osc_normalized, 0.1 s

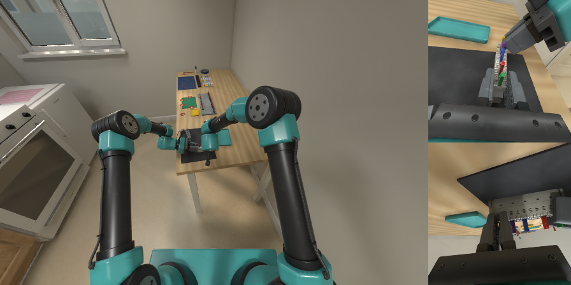R 658 24 55, 59 2 -80, -5 100 -1, 6. L 672 117 41, 6 -97 -25, -100 -6 0, 20. Camera 51 0 704, 71 0 -71, 0 -100 0

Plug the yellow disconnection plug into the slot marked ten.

[0.002, -0.006, -0.010, 0.000, 0.000, 0.000, 1.00, 0.000, 0.000, 0.000, 0.000, 0.000, 0.000, 1.00]
